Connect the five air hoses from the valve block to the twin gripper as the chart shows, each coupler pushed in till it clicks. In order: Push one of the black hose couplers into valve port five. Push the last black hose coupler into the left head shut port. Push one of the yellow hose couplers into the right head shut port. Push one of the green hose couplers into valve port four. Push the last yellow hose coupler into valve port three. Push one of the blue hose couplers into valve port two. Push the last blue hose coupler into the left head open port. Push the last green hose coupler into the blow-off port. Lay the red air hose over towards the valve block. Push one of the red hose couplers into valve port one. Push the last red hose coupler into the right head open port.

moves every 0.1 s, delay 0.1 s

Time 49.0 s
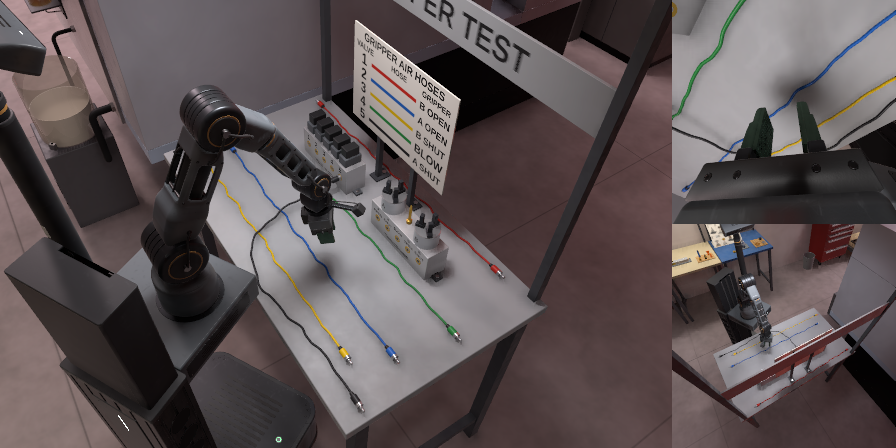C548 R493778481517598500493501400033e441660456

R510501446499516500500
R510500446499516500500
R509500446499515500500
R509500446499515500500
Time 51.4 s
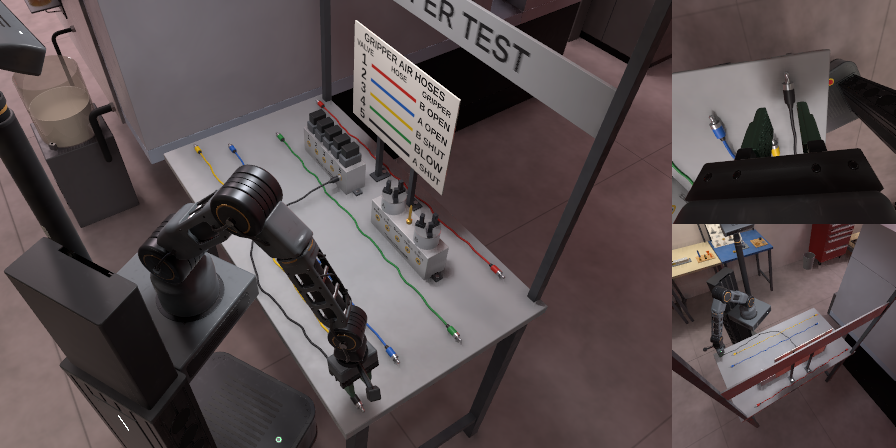C548 R507795390510599486417500443033e462675417

R495523502499503500500
R498517501
R500512500
R500508500
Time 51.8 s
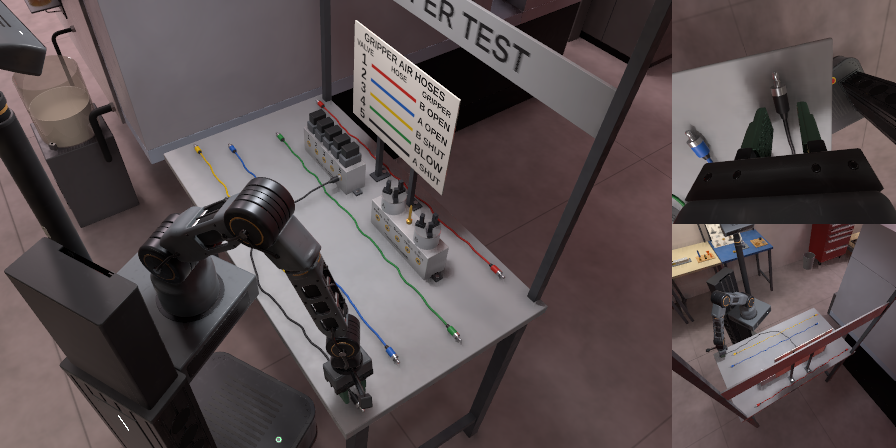C548 R505804391509598485416500446033e466679415

R500505500
R500502500
R500502500500500500468
hold
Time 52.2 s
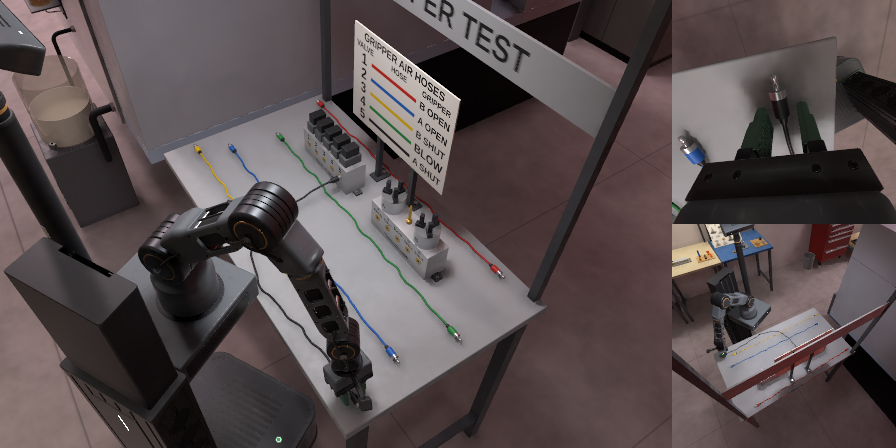C548 R505805391509598485416500446033e467680415

hold
hold
hold
hold
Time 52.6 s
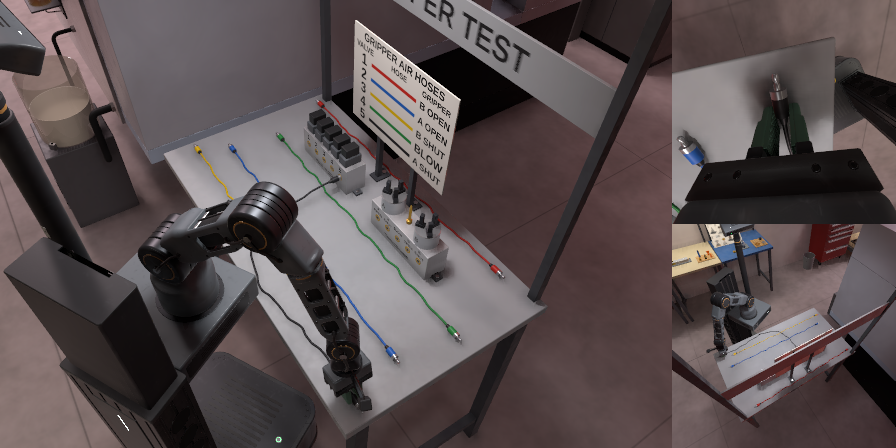C548 R505805391509598485416499446016e466680415

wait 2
R503489503
R506476508500499499500
R513469517500495500500
R521470526501490500500
